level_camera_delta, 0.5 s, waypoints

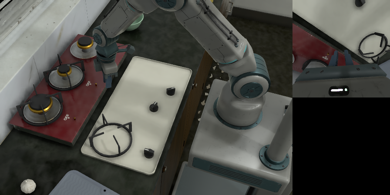R -137 936 929, -5 100 -1, 36 1 -93, 20. Camera 1067, 1 74 67, 100 -1 0

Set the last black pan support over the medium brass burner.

R568536346502491494500
